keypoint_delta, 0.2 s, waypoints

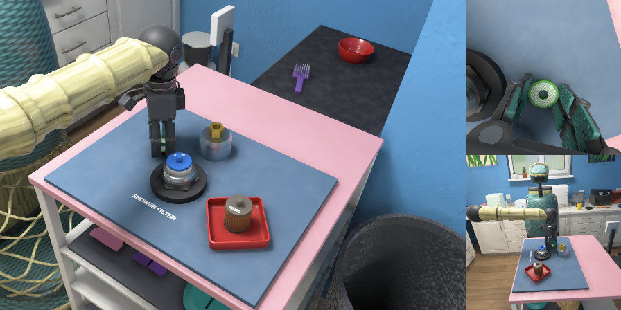R -105 639 753, 0 100 1, -22 0 98, 45. Camera 1531, 5 66 75, 100 -8 0

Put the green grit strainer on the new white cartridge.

R499500500491499539509499461
